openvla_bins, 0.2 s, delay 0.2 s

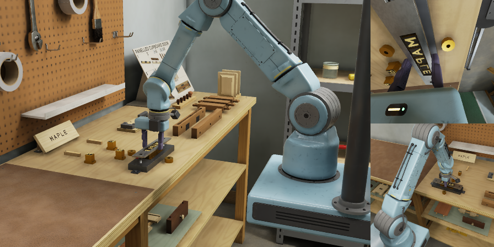R -85 71 1538, -2 96 26, 94 11 -33, 44. Base. Camera 551, 1 -96 -28

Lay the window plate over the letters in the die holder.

128 132 128 128 128 128 111 128 128 128
